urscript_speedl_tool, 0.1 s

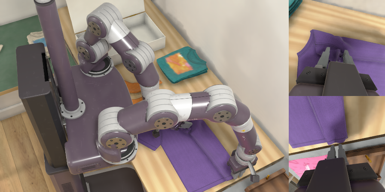R 354 1258 631, -1 100 0, 91 1 42, 13. L 173 1261 885, 64 69 35, 47 1 -88, 45. Base. Camera 1313, 0 78 63, 100 0 0

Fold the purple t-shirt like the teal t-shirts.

speedl(in_tool([0.000, -0.027, -0.074, 0.00, 0.00, 0.00]), a=5) # right
rq_move(221) # right
speedl(in_tool([0.011, -0.002, -0.020, -0.01, -0.06, -0.01]), a=5) # left
rq_move(132) # left
set_base([0.000, 0.000, 0.00])
